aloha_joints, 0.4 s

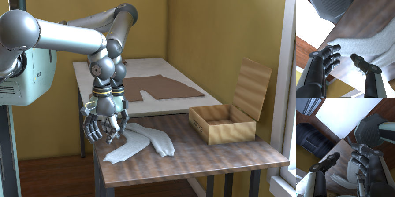R joints 130 48 -123 129 -73 20 4, 414 -239 161, -4 0 -100, -95 32 4, 29, tips 0 -24 145, 23 23 147, 0 23 147, -23 23 147. L joints 110 7 -109 110 -67 13 72, 417 -28 97, 0 -1 -100, 51 86 -1, 26, tips 0 22 145, 23 -21 147, 0 -21 146, -23 -21 147. Torso joints 637. Base. Camera 723 -1384 677, -13 94 -31, 99 14 0
[1.919, 0.120, -1.895, 1.926, -1.176, 0.221, 1.265, 0.20, 0.000, 0.022, 0.145, 0.023, -0.021, 0.147, 0.000, -0.021, 0.146, -0.023, -0.021, 0.147, 2.260, 0.839, -2.148, 2.246, -1.274, 0.355, 0.073, 0.23, 0.000, -0.024, 0.145, 0.023, 0.023, 0.147, 0.000, 0.023, 0.147, -0.023, 0.023, 0.147, 0.637, 0.000, 0.000, 0.000]

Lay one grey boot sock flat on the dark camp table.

[1.974, 0.348, -1.961, 2.119, -1.151, 0.195, 1.053, 0.21, 0.000, 0.022, 0.145, 0.023, -0.021, 0.147, 0.000, -0.021, 0.147, -0.023, -0.021, 0.147, 2.142, 0.553, -2.119, 2.029, -1.162, 0.360, -0.027, 0.23, 0.000, -0.024, 0.145, 0.023, 0.022, 0.147, 0.000, 0.022, 0.147, -0.023, 0.022, 0.147, 0.637, 0.000, 0.001, 0.000]
